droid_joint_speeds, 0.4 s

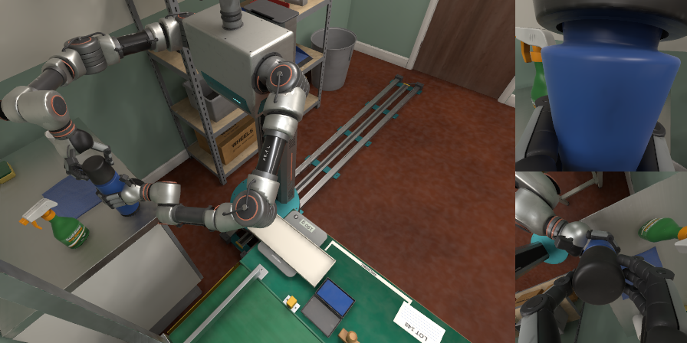R joints 97 10 -86 60 -87 98 -114, 624 -26 249, 0 0 -100, 96 -27 0, 66, tips 0 -45 145, 23 31 147, 0 38 146, -23 32 146. L joints 57 29 -90 84 -85 -20 -122, 647 -56 120, 65 -76 -1, -76 -65 0, 20, tips 0 24 146, 23 -13 139, 0 -13 139, -23 -14 139. Torso joints 740. Base. Camera 589 757 893, -37 -50 -78, -74 67 -8

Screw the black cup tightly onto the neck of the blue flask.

[0.01, 0.01, -0.03, 0.01, 0.03, 0.00, 2.21, 0.60, 0.000, 0.000, 0.000, 0.000, 0.000, 0.000, 0.000, 0.000, 0.000, 0.000, 0.000, 0.000, -0.19, -0.07, 0.07, 0.12, 0.70, -0.30, -0.86, 0.96, 0.000, 0.000, 0.000, 0.000, 0.000, 0.000, 0.000, 0.000, 0.000, 0.000, 0.000, 0.000, 0.001, 0.000, 0.000, 0.000]
